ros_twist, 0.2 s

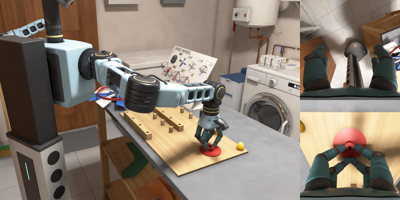R 226 -596 28, 0 0 -100, -87 50 0, 17, tips 18 -17 130, 19 16 131, -19 5 130, -19 -5 130. L 348 401 217, 0 0 -100, 57 -82 0, 112, tips 19 66 131, 19 -66 131, -19 -66 131, -19 66 131. Base. Camera -609 -862 553, 78 50 -37, 54 -84 0

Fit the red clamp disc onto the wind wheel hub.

right_twist: {linear: {x: -0.003, y: -0.001, z: 0.027}, angular: {x: 0.00, y: 0.00, z: 0.00}}
right_gripper: {position: 0.003}
right_thumb: {thumb_x: 0.000, thumb_y: 0.000, thumb_z: 0.000}
right_index: {index_x: 0.000, index_y: 0.000, index_z: 0.000}
right_middle: {middle_x: 0.000, middle_y: 0.000, middle_z: 0.000}
right_ring: {ring_x: 0.000, ring_y: 0.000, ring_z: 0.000}
left_twist: {linear: {x: 0.000, y: 0.000, z: 0.000}, angular: {x: 0.00, y: 0.00, z: 0.00}}
left_gripper: {position: 0.112}
left_thumb: {thumb_x: 0.000, thumb_y: 0.000, thumb_z: 0.000}
left_index: {index_x: 0.000, index_y: 0.000, index_z: 0.000}
left_middle: {middle_x: 0.000, middle_y: 0.000, middle_z: 0.000}
left_ring: {ring_x: 0.000, ring_y: 0.000, ring_z: 0.000}
cmd_vel: {linear: {x: 0.000, y: 0.000}, angular: {z: 0.00}}
